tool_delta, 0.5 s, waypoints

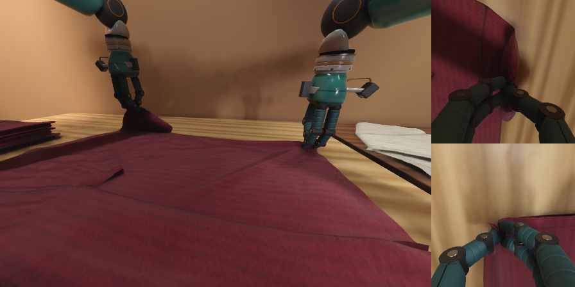R 225 124 319, 1 100 5, -20 5 -98, 0, tips 0 -9 146, 12 4 146, -12 3 147. L -257 62 465, 1 100 5, 19 -5 98, 0, tips 0 8 146, 12 -4 148, -12 -2 147. Base. Head 15 22. Camera 153, 0 37 93, 100 0 0

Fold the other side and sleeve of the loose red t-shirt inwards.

R500487501500500500501t500528483i500479488m500479488 L500500500t500471483i500525486m500522487 B489499500
